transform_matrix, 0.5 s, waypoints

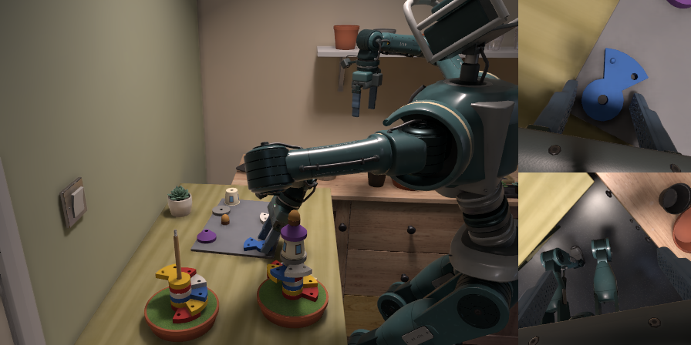R 361 -208 298, 0 0 -100, 0 -100 0, 110. L 411 263 28, 34 31 -89, 67 -74 0, 58. Base. Camera -192 1098 649, 55 -74 -38, -81 -59 -1
right matrix: 1.000 0.000 0.000 0.361 0.000 -1.000 0.000 -0.208 0.000 0.000 -1.000 0.298; gripper: 0.110
left matrix: 0.658 0.670 0.343 0.411 0.592 -0.742 0.314 0.263 0.465 -0.004 -0.885 0.028; gripper: 0.058
base: 0.000 0.000 0.000

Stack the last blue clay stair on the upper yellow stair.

right matrix: 1.000 0.000 -0.001 0.361 0.000 -1.000 0.000 -0.208 -0.001 0.000 -1.000 0.299
left matrix: 0.652 0.678 0.340 0.411 0.602 -0.735 0.312 0.263 0.462 0.001 -0.887 0.028; gripper: 0.033
base: -0.001 0.000 0.000
